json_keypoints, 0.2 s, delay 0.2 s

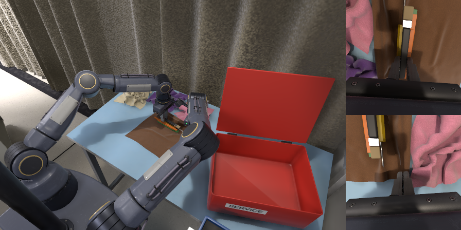R 653 -137 30, 17 13 -98, 98 0 17, 1. L 617 8 42, 0 0 -100, -100 8 0, 13. Base. Camera -18 -448 868, 59 37 -72, 54 -84 0
{"right": {"points": [631.9, -151.9, 147.3, 642.2, -136.5, 28.3, 663.1, -136.5, 32.0]}, "left": {"points": [616.1, 7.9, 162.2, 600.0, 9.4, 42.2, 633.0, 6.7, 42.3]}, "base": [0.0, 0.0, 0.000]}

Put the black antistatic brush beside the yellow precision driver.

{"right": {"points": [631.9, -151.9, 147.2, 642.9, -136.6, 28.3, 662.6, -136.6, 31.8]}, "left": {"points": [614.9, 6.9, 158.0, 600.3, 8.4, 38.0, 630.0, 5.8, 38.1]}, "base": [-0.1, -0.1, 0.000]}
